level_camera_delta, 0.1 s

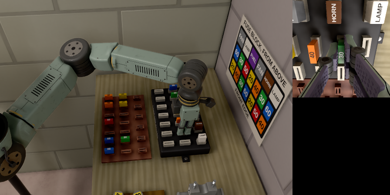R 133 753 566, 0 100 0, 10 0 -99, 8. Base. Camera 823, 0 73 69, 100 -1 0

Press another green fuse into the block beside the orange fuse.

R499498500500500500516 B500500500
